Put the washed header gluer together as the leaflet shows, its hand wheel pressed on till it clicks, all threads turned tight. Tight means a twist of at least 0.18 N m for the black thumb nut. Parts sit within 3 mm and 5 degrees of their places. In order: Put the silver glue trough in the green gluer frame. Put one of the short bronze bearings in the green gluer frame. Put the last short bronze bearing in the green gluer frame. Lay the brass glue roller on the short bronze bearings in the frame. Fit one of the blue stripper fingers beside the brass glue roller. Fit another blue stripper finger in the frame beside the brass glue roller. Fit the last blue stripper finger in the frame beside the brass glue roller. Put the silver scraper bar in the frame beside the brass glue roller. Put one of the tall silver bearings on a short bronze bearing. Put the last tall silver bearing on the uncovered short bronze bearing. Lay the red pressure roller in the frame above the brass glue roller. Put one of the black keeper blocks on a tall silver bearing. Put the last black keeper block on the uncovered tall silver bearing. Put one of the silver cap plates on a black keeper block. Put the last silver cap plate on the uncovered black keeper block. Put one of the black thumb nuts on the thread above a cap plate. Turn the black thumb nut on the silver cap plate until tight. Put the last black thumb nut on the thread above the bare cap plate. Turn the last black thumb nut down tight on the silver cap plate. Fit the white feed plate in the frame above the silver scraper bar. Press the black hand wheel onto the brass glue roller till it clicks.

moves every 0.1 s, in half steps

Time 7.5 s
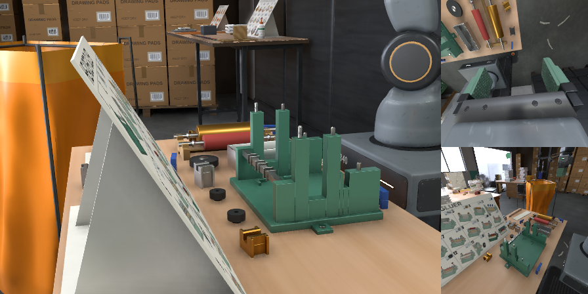C514 R504490558499600500477499597094e579450518

R500500500500500500460
R502506489500500500460
R503518471500500500460
R506540448
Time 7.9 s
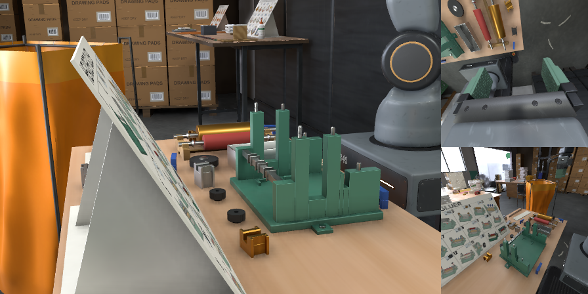C514 R505493554499600501478499597090e580450517

R507564434
R510580423500498500460
R511588419500498500460
R511592419500498500460
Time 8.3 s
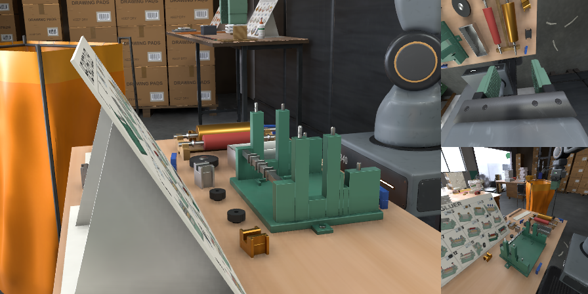C514 R507510537499600501476499597054e587449512

R510594421498498500468
R510596421
R510596423500498500500
R512598423
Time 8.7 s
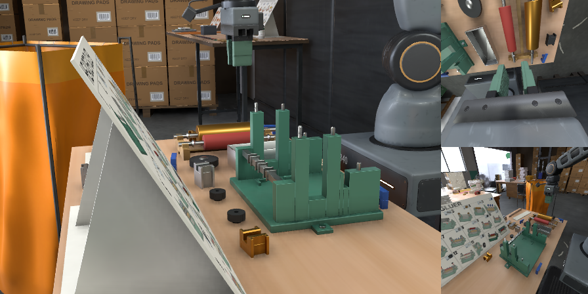C514 R509531521499600501475499597026e587449510

R510598423
R509596428498498500500
R507592434
R506578448
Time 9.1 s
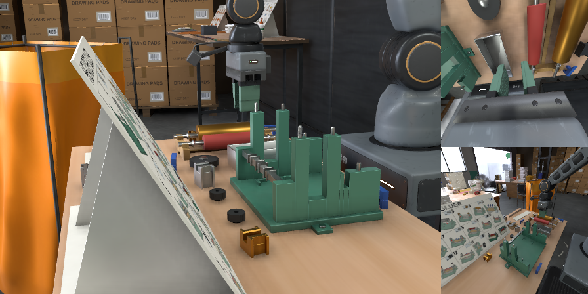C514 R511551506500600501474499597026e580450509

R504560465
R503536481500500500500
R501514494
hold
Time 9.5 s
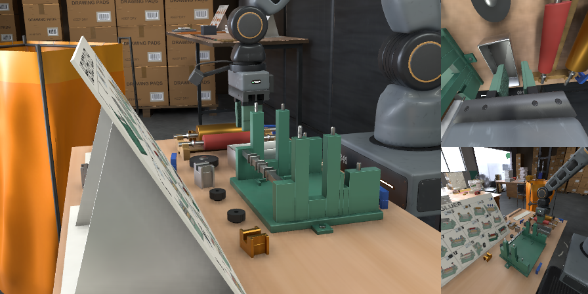C514 R512557503500600501474499597026e575451508

R498500500
hold
R500500500
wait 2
R500502500
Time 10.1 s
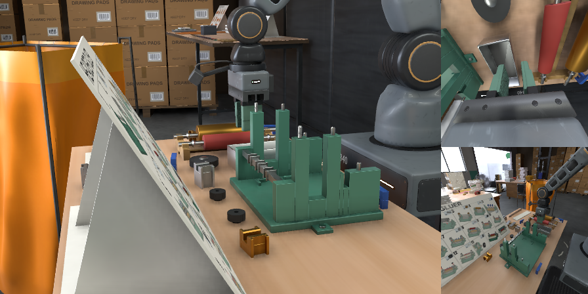C514 R512557503500600501474499597026e575451508

R500516500
R500532498500500502500
R500546498
R500550500
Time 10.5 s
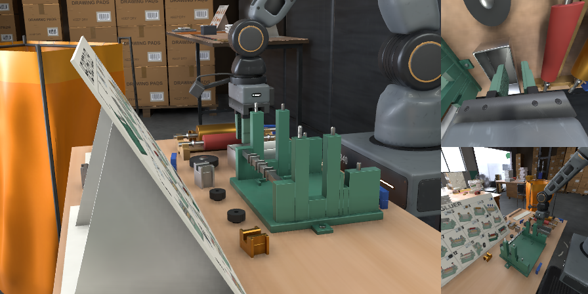C514 R512565502499600501474499597026e570452507

R500540500
R500526500
R500512500
hold
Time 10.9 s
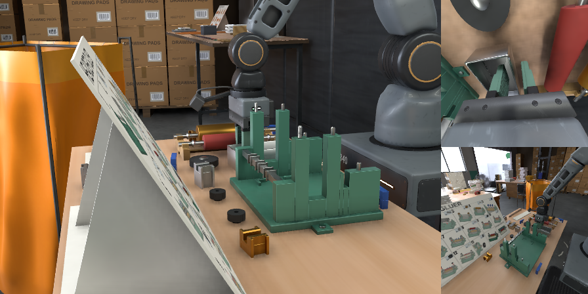C514 R512570502499600501474499597026e565454507

hold
R500500500500500500474
R500500500
hold
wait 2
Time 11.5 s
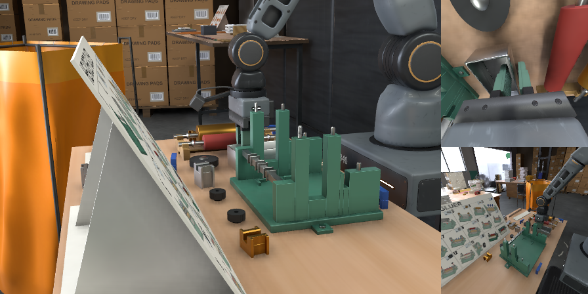C514 R512570502499600501474499597012e565454507

hold
hold
hold
hold
hold
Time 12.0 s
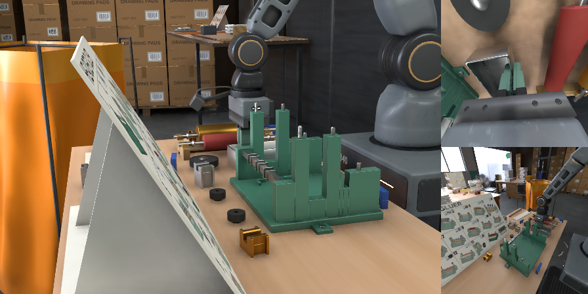C514 R512570502499600501474499597003e565454507

R504482501500502500500
R508460501500506500500
R520434499500518500500
R534418495500532500500
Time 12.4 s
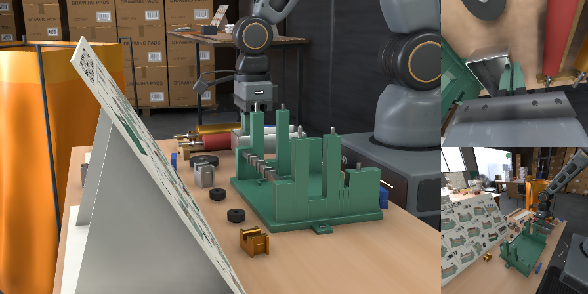C514 R515560502499600501483499599003e573451507

R546402482500546500500
R555394467500556498500
R556396446500564498500
R556406430500570498500
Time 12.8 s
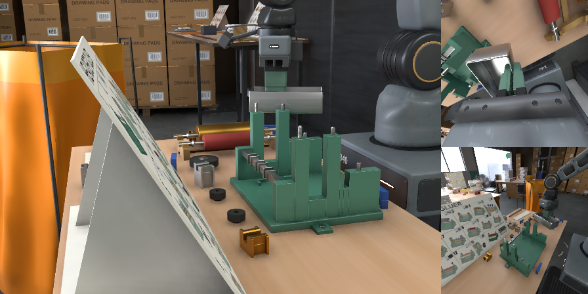C514 R526539494499600501525499597003e597448510

R551422415500574498500
R547440401498574500500
R538466386498574500500
R527492380498572500500
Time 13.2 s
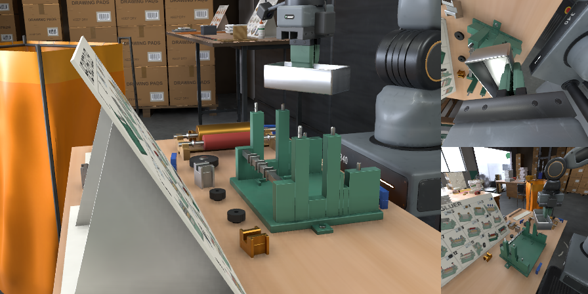C514 R536528473499600502572500570003e604449515

R508530389498568498500
R492562404498562498500
R478584429498554500500
R470590454498544502500
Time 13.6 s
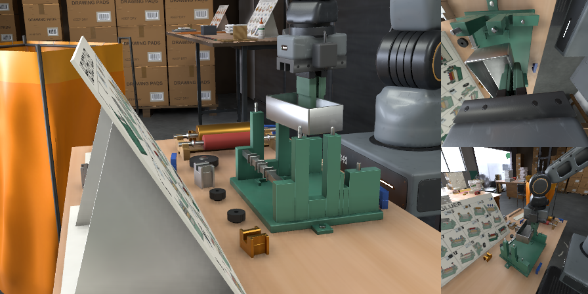C514 R534542455500600501594499534003e590449505

R474578476496530503500
R482564489498518500500
R491558495498508500500
R496558499
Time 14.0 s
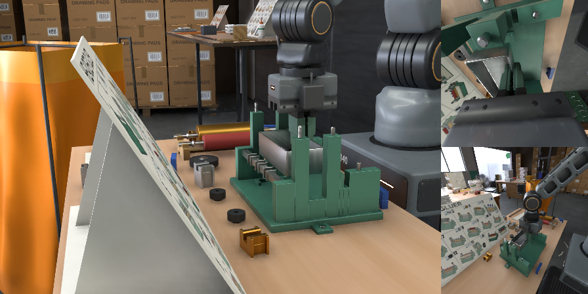C514 R531556453500600500597500523003e580451496

R500554500
R500544500
R500526500
hold
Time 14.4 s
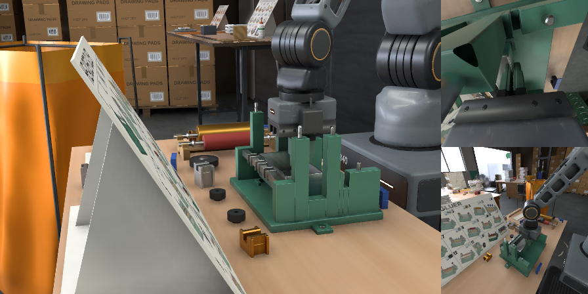C514 R530564453500600500597500523003e575453491

hold
hold
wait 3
R500500498
R501502496499502504500
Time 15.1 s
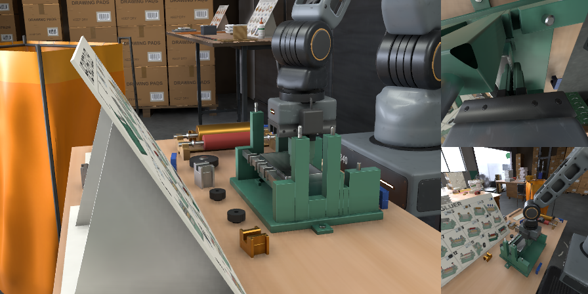C514 R530564452500600500597500523003e575453491

R501504494
R502504498499500504500
R500504500
R500504500
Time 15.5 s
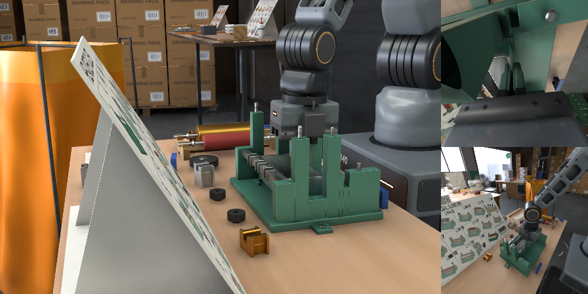C514 R531565452497600499597503522003e575453491

R500504500
R500506500
R500506500
R500508502
